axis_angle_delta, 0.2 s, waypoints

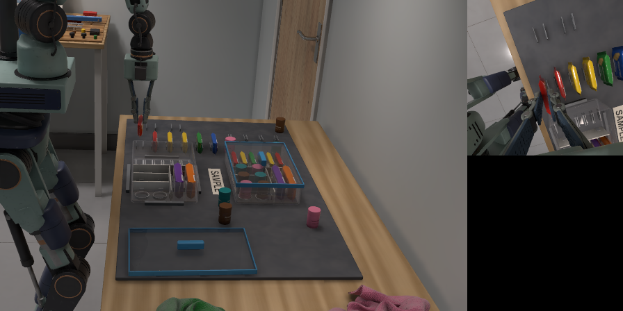R 296 77 109, 1 0 -100, 100 -5 1, 13. Base. Camera 298 -1783 822, 14 90 -41, 99 -12 8

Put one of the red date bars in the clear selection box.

position: 1.1 -3.0 2.8; rotation: -0.16 0.96 0.24 2.1; gripper: 1.1
base: 0.0 0.0 0.0
